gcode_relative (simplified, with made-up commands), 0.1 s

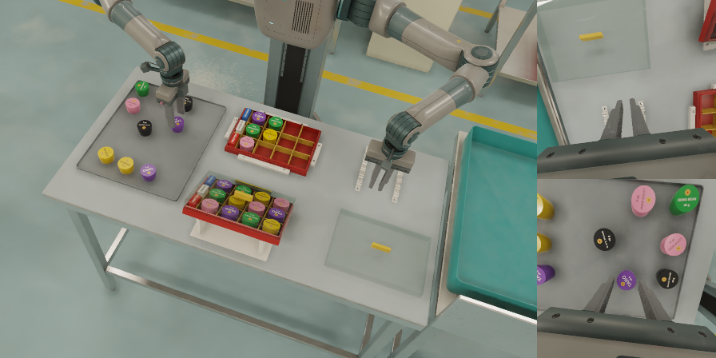R 557 -242 61, 0 0 -100, -100 5 0, 56. L 596 447 102, 0 0 -100, 2 -100 0, 17. Base. Camera 1521 318 1277, -57 -13 -81, -33 94 8

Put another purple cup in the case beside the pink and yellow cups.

T1 G91 G1 X0.1 Y0.0 Z-4.5
